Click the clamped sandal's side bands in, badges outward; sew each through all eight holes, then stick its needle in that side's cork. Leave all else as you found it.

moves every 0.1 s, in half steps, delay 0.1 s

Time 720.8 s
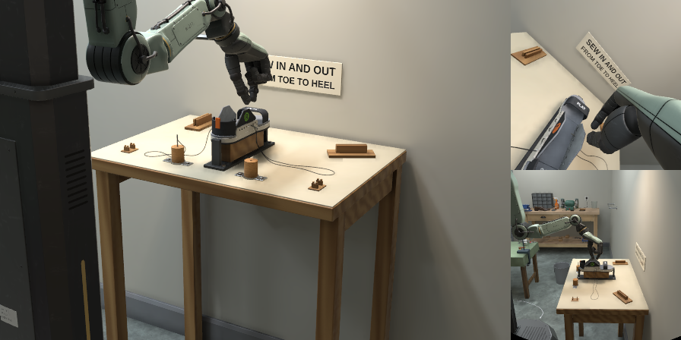C519 R498605696518598488558499581000t519542649i521570650m508553590r487548580e437564599

R487542507498500495500
R500548500
R506544497
R508536493
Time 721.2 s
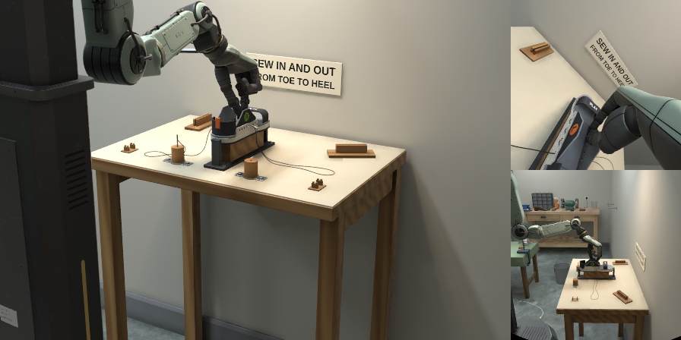C519 R494613698522596486558498581000t519542649i522569650m508553590r487548580e436564599

R507526495
R504516497
R500510500
R500504500
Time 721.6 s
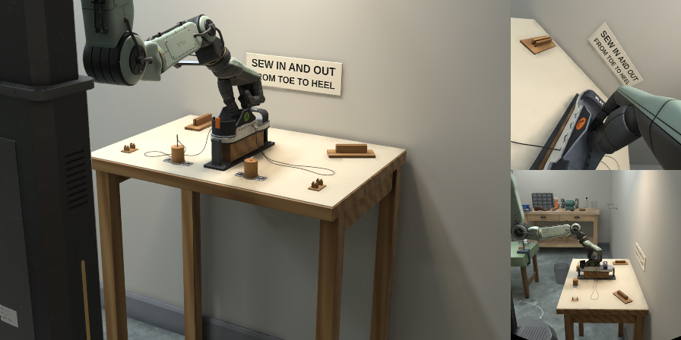C519 R496619697522597487558498581000t519542649i522569650m508553590r487548580e436564598

Rt500501500
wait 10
Rt501501499
hold
hold
R500502500i500501500
Rt500499501i500501501
